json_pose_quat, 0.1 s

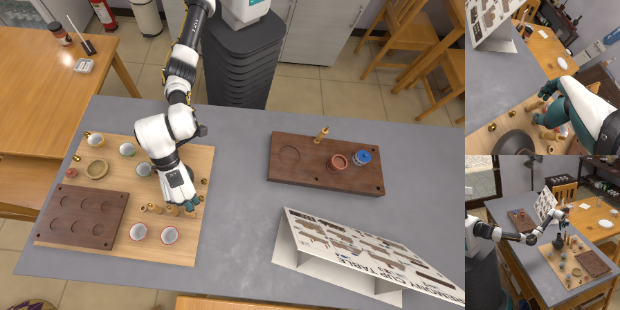R 553 -587 174, 0 0 -100, 98 -18 0, 35, tips 15 22 125, 24 72 125, 6 72 125, -10 40 66, -21 39 59. Base. Camera 737 -580 791, -32 24 -91, 56 83 3
{"arm": {"position": [0.553, -0.587, 0.174], "rotation": [0.002, -0.769, -0.639, 0.001], "gripper": 0.035, "thumb": [0.015, 0.022, 0.125], "index": [0.024, 0.072, 0.125], "middle": [0.006, 0.072, 0.125], "ring": [-0.010, 0.040, 0.066], "little": [-0.021, 0.039, 0.059]}, "base": [0.000, 0.000, 0.000]}

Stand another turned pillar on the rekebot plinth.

{"arm": {"position": [0.549, -0.642, 0.167], "rotation": [-0.001, -0.804, -0.595, 0.002], "middle": [0.006, 0.073, 0.125], "ring": [-0.010, 0.040, 0.065], "little": [-0.021, 0.039, 0.058]}}
